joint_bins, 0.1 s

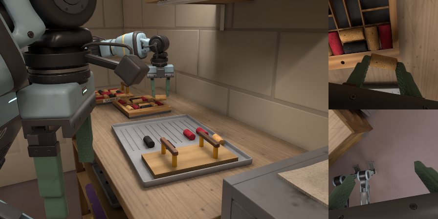R joints 146 73 -82 119 -70 111 -130, 403 -364 192, 0 0 -100, 0 -100 0, 110. L joints 141 70 -100 91 -85 94 -65, 519 476 84, 0 0 -100, 100 8 0, 48. Torso joints 277. Base. Camera 509 -666 369, 2 95 -30, 100 -3 -2

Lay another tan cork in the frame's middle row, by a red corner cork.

128 128 128 128 128 128 128 255 128 133 129 127 127 129 138 103 128 128 128 128
